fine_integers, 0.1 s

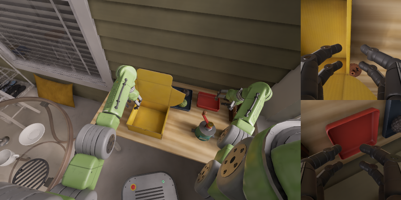R 510 -535 112, 47 9 -88, 56 74 38, 32, tips 18 -24 146, 18 24 146, -18 24 146, -18 -24 146. L 545 30 131, 0 0 -100, 43 90 0, 32, tips 18 24 147, 18 -24 147, -18 -24 147, -18 24 147. Base. Camera 104 -14 803, 56 -8 -82, -15 -99 0
50952,-53503,11188,9360,25216,3572,3166,1842,-2376,14636,1842,2390,14641,-1842,2389,14641,-1842,-2399,14643,54506,3000,13108,6931,30630,44,3214,1842,2422,14662,1842,-2393,14653,-1842,-2393,14653,-1842,2390,14652,0,0,0

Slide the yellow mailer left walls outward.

46501,-56508,9702,8447,27653,970,3197,1842,-2385,14641,1842,2417,14648,-1842,2417,14648,-1842,-2423,14649,54505,3017,13096,6930,30631,38,3192,1842,2440,14641,1842,-2363,14659,-1842,-2362,14660,-1842,2361,14658,-7,24,0
